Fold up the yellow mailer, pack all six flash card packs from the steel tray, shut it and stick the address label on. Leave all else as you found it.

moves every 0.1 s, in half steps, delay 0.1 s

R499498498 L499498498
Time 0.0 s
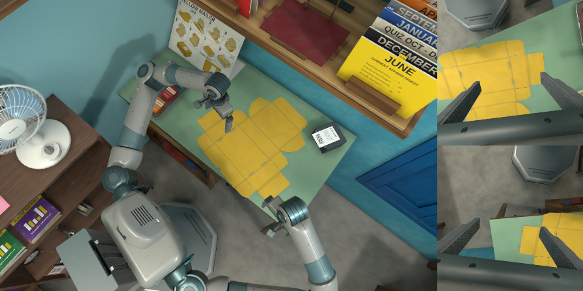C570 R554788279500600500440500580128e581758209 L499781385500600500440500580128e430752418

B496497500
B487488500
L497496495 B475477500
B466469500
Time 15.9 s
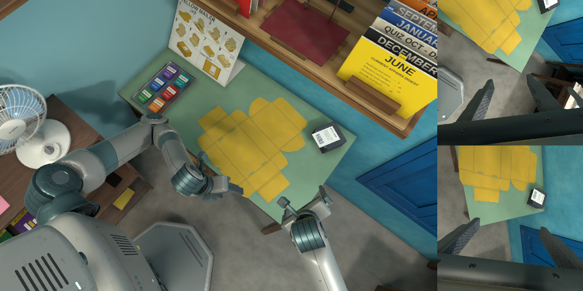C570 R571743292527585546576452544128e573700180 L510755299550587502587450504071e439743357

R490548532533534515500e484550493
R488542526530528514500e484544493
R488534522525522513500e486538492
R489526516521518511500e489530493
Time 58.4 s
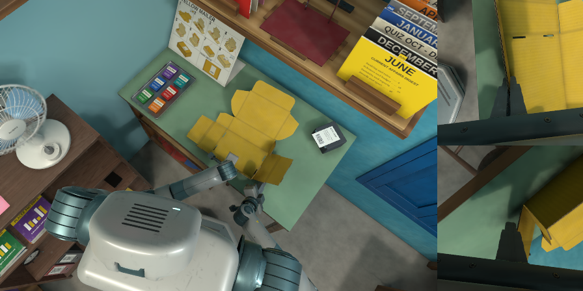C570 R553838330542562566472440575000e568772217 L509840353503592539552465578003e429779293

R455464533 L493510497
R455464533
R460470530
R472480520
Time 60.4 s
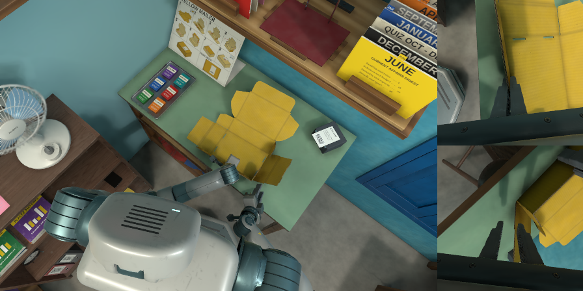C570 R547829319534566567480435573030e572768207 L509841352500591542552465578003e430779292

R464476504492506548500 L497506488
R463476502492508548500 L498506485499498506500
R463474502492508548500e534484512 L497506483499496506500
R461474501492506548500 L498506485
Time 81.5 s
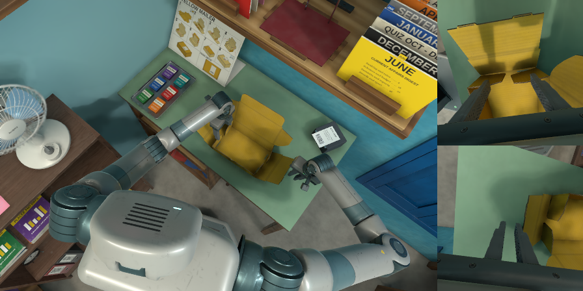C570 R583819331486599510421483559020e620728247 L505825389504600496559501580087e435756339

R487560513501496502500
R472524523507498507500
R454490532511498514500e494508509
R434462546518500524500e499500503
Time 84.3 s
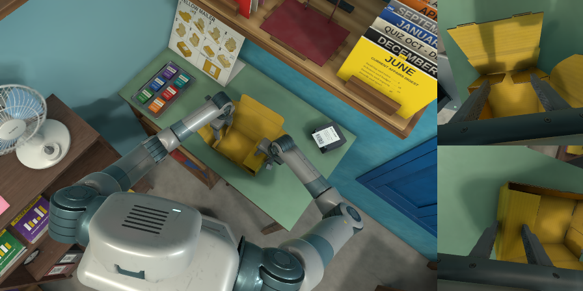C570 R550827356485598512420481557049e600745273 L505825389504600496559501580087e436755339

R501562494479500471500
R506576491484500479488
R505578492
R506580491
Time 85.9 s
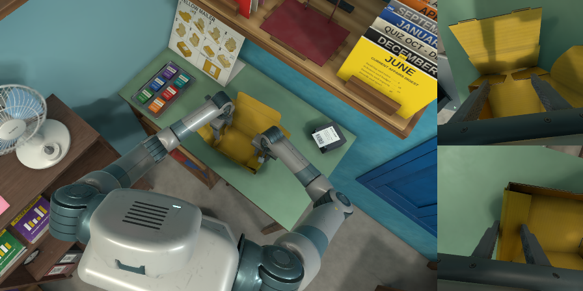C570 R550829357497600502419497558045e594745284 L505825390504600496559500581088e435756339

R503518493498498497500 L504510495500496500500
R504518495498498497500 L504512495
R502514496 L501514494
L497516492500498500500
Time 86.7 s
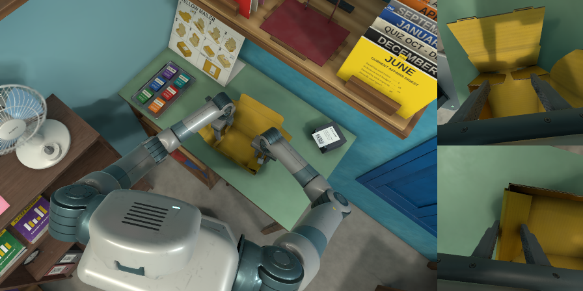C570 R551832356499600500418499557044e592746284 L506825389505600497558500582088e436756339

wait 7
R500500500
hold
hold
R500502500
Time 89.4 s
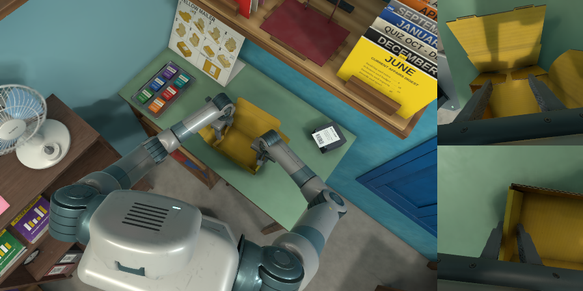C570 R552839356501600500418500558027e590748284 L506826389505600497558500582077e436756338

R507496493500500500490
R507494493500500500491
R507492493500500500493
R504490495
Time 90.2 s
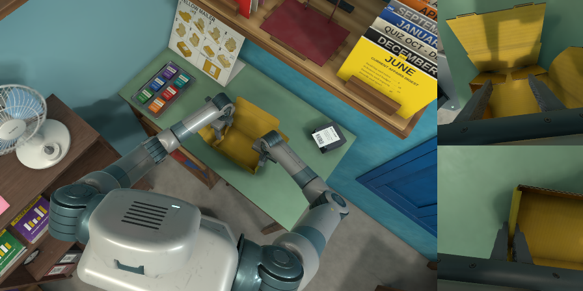C570 R553838355501600500418501558009e591747283 L506826389505600497558499582077e436757338

R503494498501500502497
R503496498
hold
R503502498
R503510498e501496502
R503516498
R503520498
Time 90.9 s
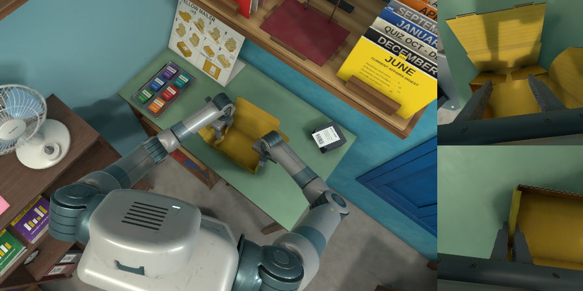C570 R553839355501600500418500558009e591747283 L506826389505600497558499582077e436756338

R503526498
R503532498
R503528498
R503516498500500500504
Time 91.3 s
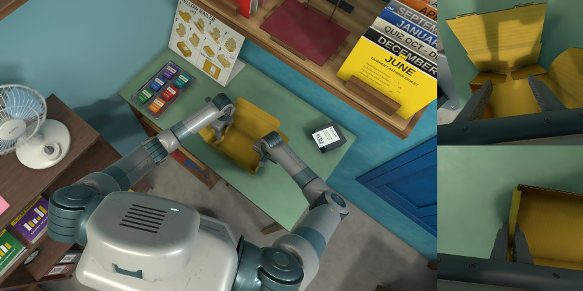C570 R553839355500600500418500558009e591747283 L506825389505600497558499582077e436756338

R502508496
hold
hold
hold
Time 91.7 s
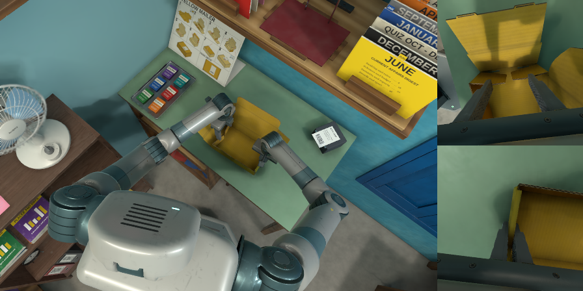C570 R553840355500600500418500558009e591747283 L506826389505600497558500582077e436756338

hold
hold
R501502497500500500515
R500498496
R499486498
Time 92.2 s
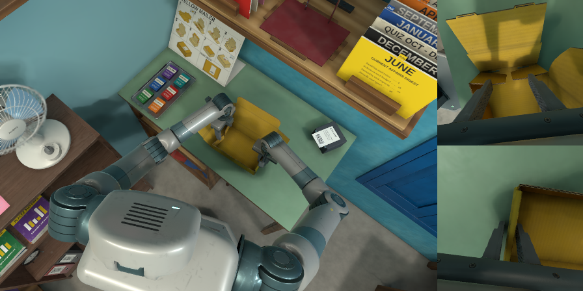C570 R553840355500600500418500558024e591747283 L506826389505600497558500582077e436756338

R499480498499500498488
R499480498
R499482498500500500480
R499488498
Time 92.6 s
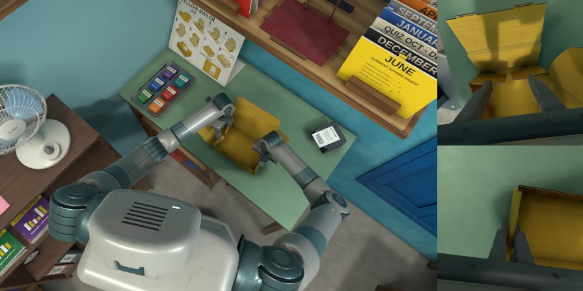C570 R553838355501600500418501558009e592747283 L506825389505600497558500582077e436756338

R500488500
hold
hold
hold
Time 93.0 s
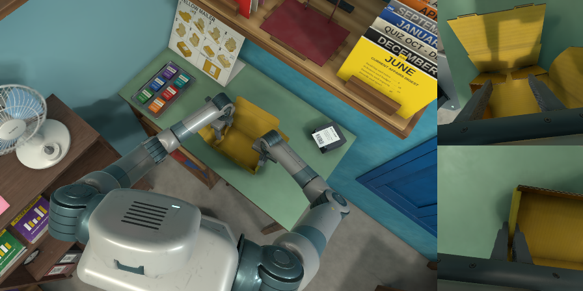C570 R553837355502600499418502558008e592746284 L506825389505600497558500582077e436756338

hold
R498496501502500503504
R498498501
R498506501
R500514500
R499522498
R499526498
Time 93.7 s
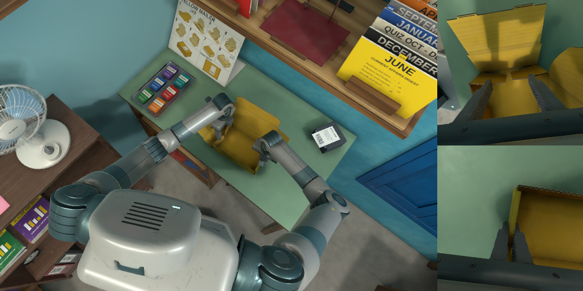C570 R553838355501600500418501558009e592747283 L506825389505600497558500582077e436756338

R497530499
R499538498
R499538498
R499528498
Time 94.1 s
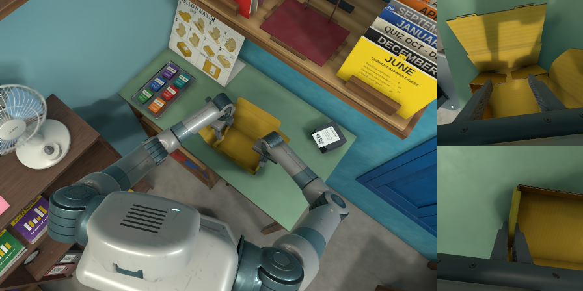C570 R553840355500600500418500558009e591747283 L506825389505600497558499582077e436756338

R498514497500500500504
R498502497
R498500497
hold
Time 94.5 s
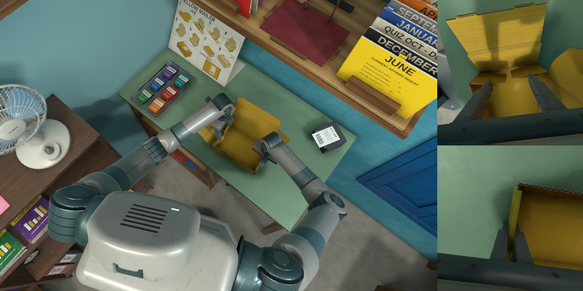C570 R553841355500600500418500558009e590748283 L506825389505600497558499582077e436756338

hold
hold
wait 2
L493476497498494501460
L492444495497488499460
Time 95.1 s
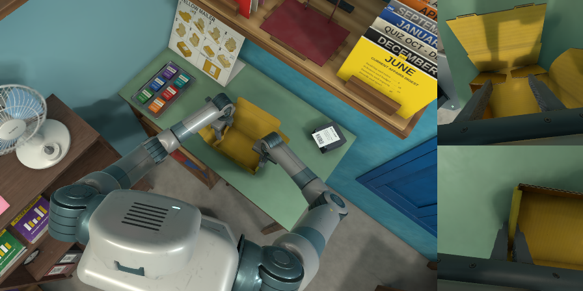C570 R553841355500600500418500558009e590748283 L506825389505600497558499582077e436756338

L493426493498476497463
L491432489498466497500
L490452485495458496500
L490464485495452496500
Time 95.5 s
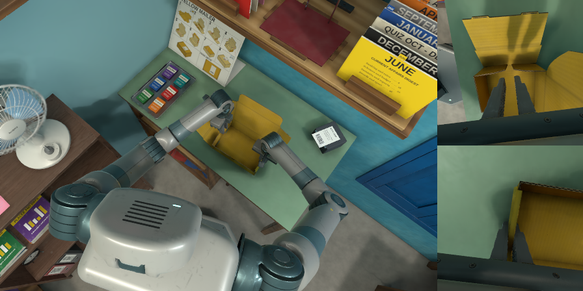C570 R553841355500600500418500558009e591748283 L505817388506600497549500587020e434757338

L489470486494450494500
L487474487494448494500
L483478492494448494500
L480480498494448494500
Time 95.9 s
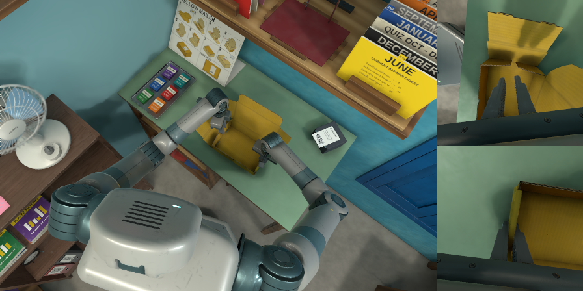C570 R553841355500600500418500558009e591748283 L504812386510599496525502597020e432760335

L473486510494448494500
L468490520494448494500
L462492529494448494500
L459494533494448494500
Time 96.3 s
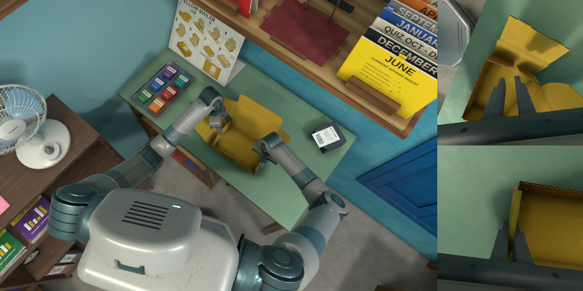C570 R553841355500600500418500558009e591748283 L500810387514599496496504600020e431762332

L456496535494448494500
L457496537495448496500
L457496537495448496500
L457496537495448496500
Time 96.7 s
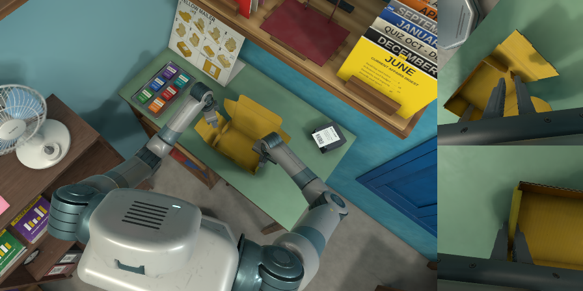C570 R553841355500600500418500558009e591748283 L494809393518598497469508595020e429763330

L456496535494446494500e502504492
L454496536494446494500
L456496535494448494500
L455498538495450496500
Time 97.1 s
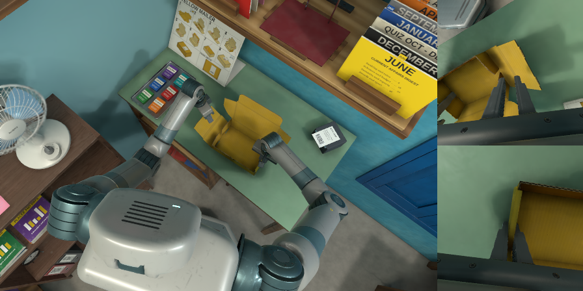C570 R553841355500600500418500558009e591748283 L488808398522598500443513581020e429764329

L453508539497454495500
L451520538498460497500
L445540540498470497500
L444554538499480498500
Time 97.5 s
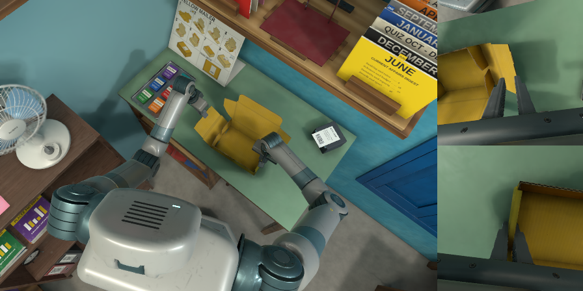C570 R553841355500600500418500558009e591748283 L481809405524597503425517564020e428765329

L457548529
hold
L490510506
hold
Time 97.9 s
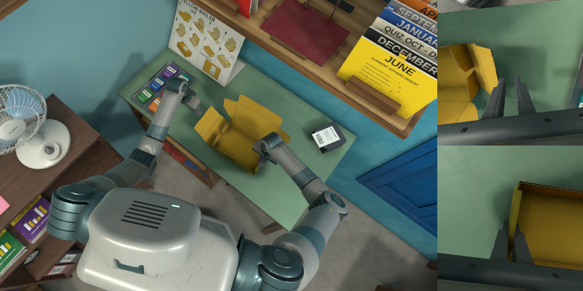C570 R553841355500600500418500558009e591748283 L474817410524597504420518557020e425765329

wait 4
L501498497
L503498498
hold
hold
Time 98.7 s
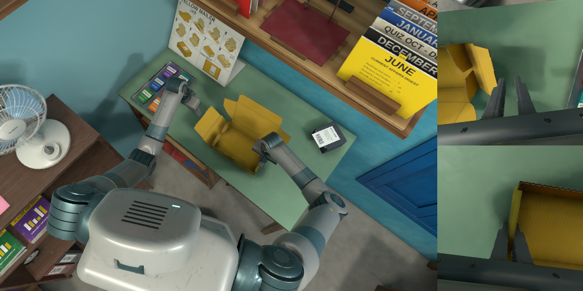C570 R553841355500600500418500558009e591748283 L474817410524597505420517557020e424765329

hold
L499498498
hold
L499502498
L499532498
L501560497
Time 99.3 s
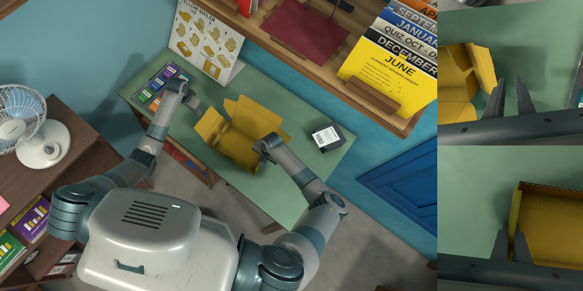C570 R553841355500600500418500558009e591748283 L474817410524597505420517557020e425765329

L507568493498498501500
L516552488499498498500
L531518478495498492500
L547486466489500483500
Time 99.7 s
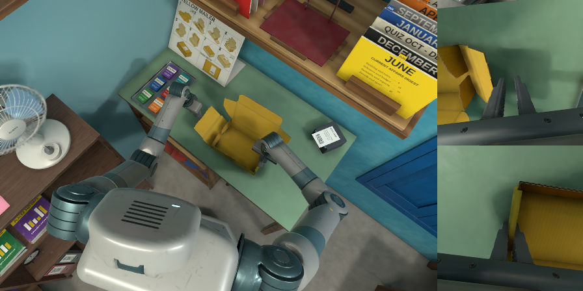C570 R553841355500600500418500558009e591748283 L476827409524597504419518556020e426765328

L565462452483500473500
L578450444476500466530
L585450440475500464500
L587456438477500467500
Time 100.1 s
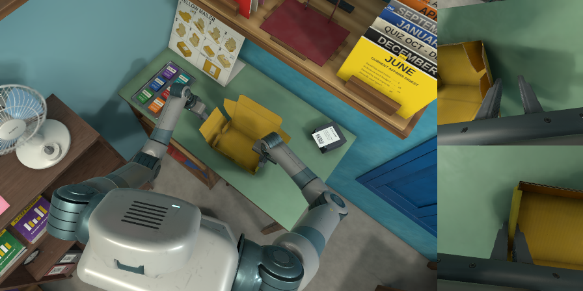C570 R553841355500600500418500558009e591748283 L485822402538592495423534554048e429766326

L580472443482500476500
L574488449489500483500
L564506455
L555522460
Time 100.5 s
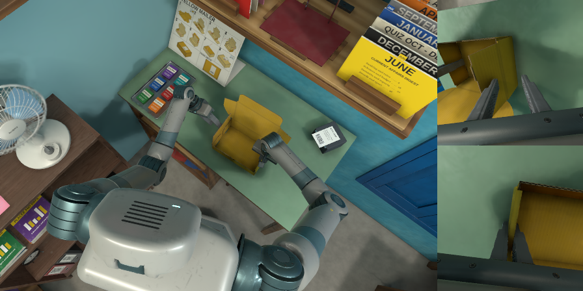C570 R553841355500600500418500558009e591748282 L498818394549586487428549550050e434766323

L544538468
L533546474
L520538483
hold
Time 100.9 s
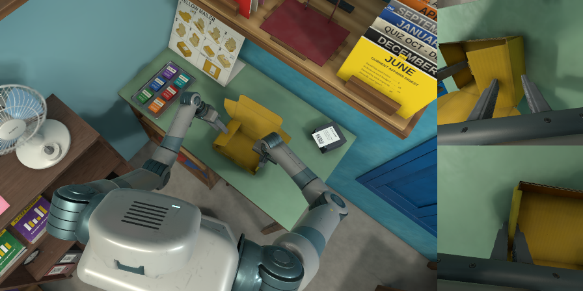C570 R554841355500600500418500558009e591748283 L505823389550585486429550549050e438767320

hold
hold
hold
hold
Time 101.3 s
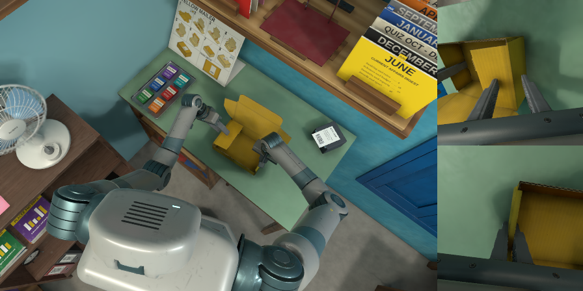C570 R554841355500600500418500558009e591748283 L505825389550585486429550549050e438768319

hold
L501504497502500503500
L502506496504500507500
L506506494506500510500
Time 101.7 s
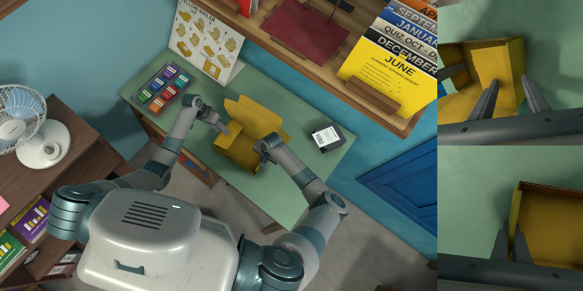C570 R554841355500600500418500558009e591748283 L506825388550586487429550550050e438768319

L507506493509500514500
L509506492510500515500
L509506492510500515500
L507508493511500517500
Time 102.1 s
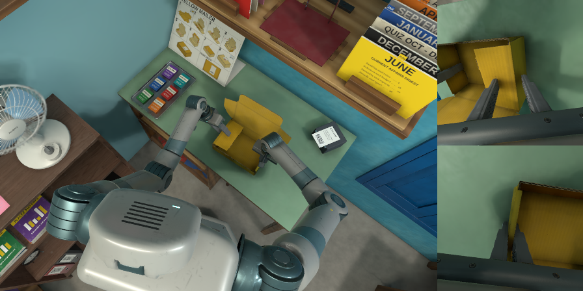C570 R554841355500600500418500558009e591748283 L507826388544589490426543552050e440768318

L504510495516500521500
L501512494518500524500e521502484
L501512494519500526500
L501514494519500526500
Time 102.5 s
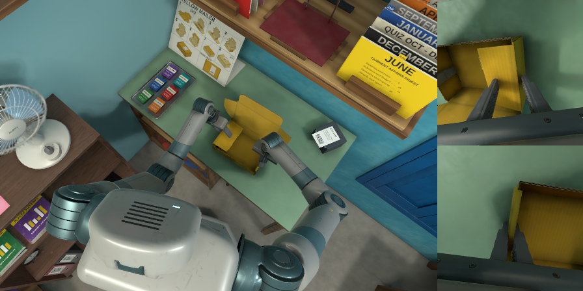C570 R554841355500600500418500558009e591748283 L508827387535594497422530554050e442768316

L501516497518500529500
L499516498519500526500
L499518498517500523500
L499518498514500519500
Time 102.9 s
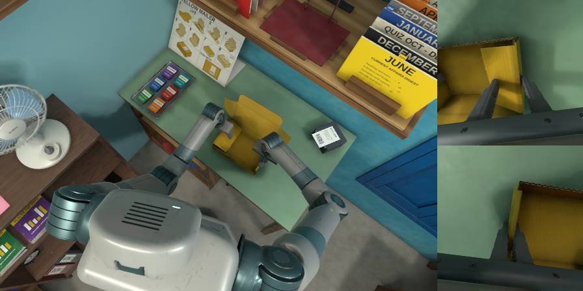C570 R554841355500600500418500558009e591748283 L509829387521598506419514557050e445769313

L497518499512500519500
L497518499510500515492
L497518499
L497518499
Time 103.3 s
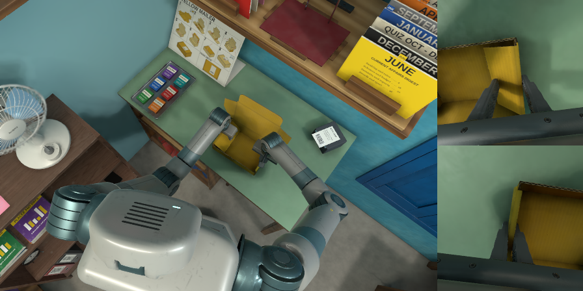C570 R554841355500600500418500558009e591748283 L508831387511598513418502557044e447768312

L500520496
L498522497500500500500
L498522497
L498520497
